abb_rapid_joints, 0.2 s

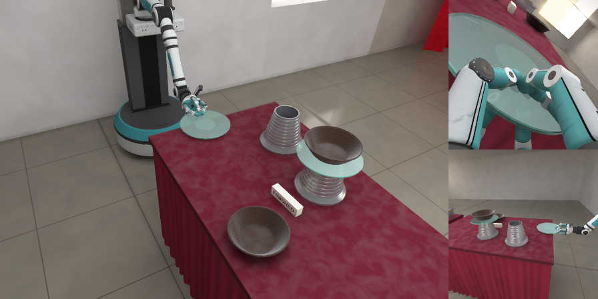R joints 1 82 65 0 -57 108, 921 -11 20, 100 -1 0, -1 -95 -31, 11, tips 0 -16 143, 4 -3 138, 8 8 141, -8 11 143, -13 -3 142. Torso joints 625. Base. Camera 2217 -569 945, -68 37 -63, 45 89 5
MoveAbsJ [0.8,82.3,64.7,-0.1,-56.9,108.0], vmax, fine, tool0;
g_MoveTo 11.4;
Set_thumb [0.0,-15.8,142.9];
Set_index [4.5,-3.2,138.0];
Set_middle [8.1,7.8,141.1];
Set_ring [-8.5,11.2,142.6];
Set_little [-13.1,-3.0,142.2];
Set_torso [624.9];
Set_base [0.0,0.0,0.0];

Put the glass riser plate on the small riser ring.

MoveAbsJ [0.8,82.6,64.3,-0.1,-58.0,108.2], vmax, fine, tool0;
g_MoveTo 8.5;
Set_thumb [0.0,6.2,127.9];
Set_index [-15.0,4.3,120.5];
Set_middle [-9.9,-13.2,118.6];
Set_ring [10.0,-13.8,117.6];
Set_little [15.8,4.5,118.2];
Set_base [0.2,0.0,0.0];
